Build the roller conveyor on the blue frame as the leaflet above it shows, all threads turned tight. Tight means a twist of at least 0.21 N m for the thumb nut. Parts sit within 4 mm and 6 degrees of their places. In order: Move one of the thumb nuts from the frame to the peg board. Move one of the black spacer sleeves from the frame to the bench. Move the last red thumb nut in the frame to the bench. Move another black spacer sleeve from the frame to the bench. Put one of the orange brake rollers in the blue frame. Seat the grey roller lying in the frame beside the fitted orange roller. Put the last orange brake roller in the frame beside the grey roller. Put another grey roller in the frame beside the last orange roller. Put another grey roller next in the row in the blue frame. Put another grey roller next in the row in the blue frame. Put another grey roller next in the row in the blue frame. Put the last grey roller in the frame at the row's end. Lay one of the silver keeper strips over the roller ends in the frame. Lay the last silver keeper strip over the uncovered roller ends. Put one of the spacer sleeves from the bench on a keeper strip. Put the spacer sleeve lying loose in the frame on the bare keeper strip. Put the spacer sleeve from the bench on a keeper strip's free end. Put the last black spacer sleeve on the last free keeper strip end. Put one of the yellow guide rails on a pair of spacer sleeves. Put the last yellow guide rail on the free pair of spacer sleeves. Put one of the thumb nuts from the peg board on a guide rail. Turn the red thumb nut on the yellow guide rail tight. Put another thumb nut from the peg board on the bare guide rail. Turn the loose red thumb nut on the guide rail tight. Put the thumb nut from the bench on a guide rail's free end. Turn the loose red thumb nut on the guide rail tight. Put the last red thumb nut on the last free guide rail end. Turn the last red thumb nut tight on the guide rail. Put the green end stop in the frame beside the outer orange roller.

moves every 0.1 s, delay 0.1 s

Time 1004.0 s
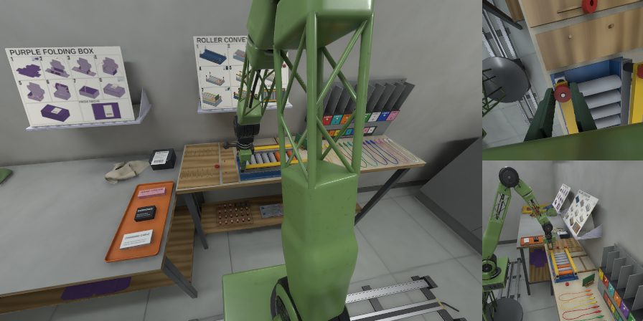C542 R502643389494600508502492600026e522481326

R500500500500511501500
R500500500501502500490
hold
hold
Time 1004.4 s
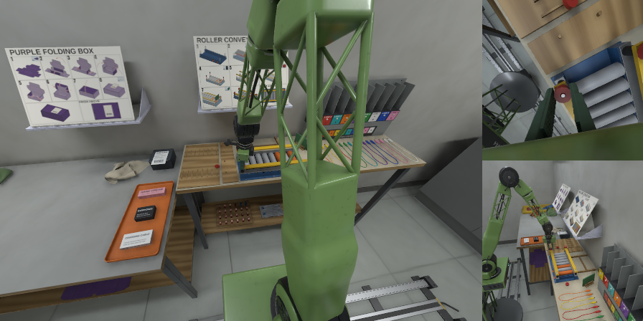C542 R502643389494600508512493599025e522481326

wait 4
R500500500500517502500
R500500500499534503500
R500500499499533503500
R500500499499518501500
